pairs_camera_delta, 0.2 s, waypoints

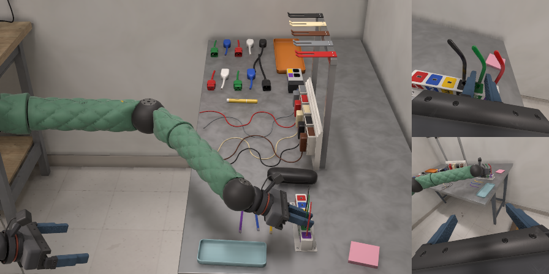R -297 235 1228, 78 6 63, 55 42 -72, 110. L 281 227 1517, 92 35 17, -5 55 -84, 20. Base. Camera 1088, -3 -84 -54

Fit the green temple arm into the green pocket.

R: position x=+1 y=+0 z=+0 | L: position x=-1 y=+1 z=+0 grip=+6 | base forward=+0 left=+0 turn_left=+0.0
